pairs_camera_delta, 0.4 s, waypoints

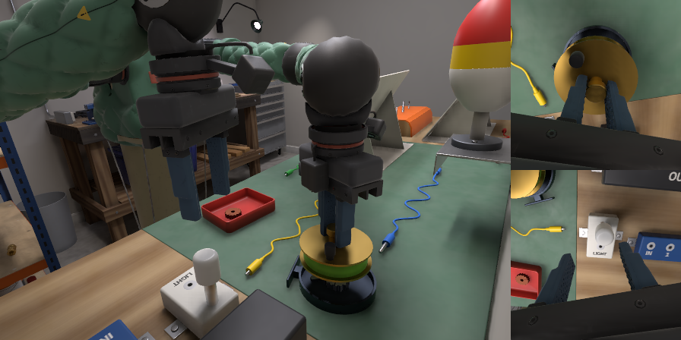R -57 30 336, 8 93 35, -40 35 -85, 55. L 113 87 405, 8 93 35, 41 29 -87, 23. Base. Camera 1174, -8 -94 -34

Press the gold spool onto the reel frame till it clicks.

R: position x=+0 y=+0 z=+0 rotation rx=-0.4 ry=+0.0 rz=+0.0 | L: position x=+3 y=+7 z=+3 rotation rx=+0.0 ry=+0.0 rz=-0.1 grip=-23 | base forward=+0 left=+0 turn_left=+0.1
